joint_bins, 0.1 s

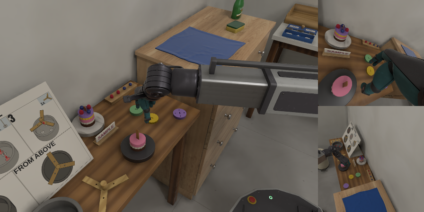R joints -14 90 139 -34 -76 69, 728 74 930, -2 0 -100, 63 -78 -1, 65, tips 15 8 122, 23 88 123, 6 88 123, -8 31 78, -18 32 70. Torso joints 635. Base. Camera 486 648 1495, 23 -72 -65, -94 -33 3

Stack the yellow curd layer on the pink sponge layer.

135 124 124 131 139 120 180 128 128 128 128 128 128 128 128 128 128 128 128 128 128 128 128 128 128 128
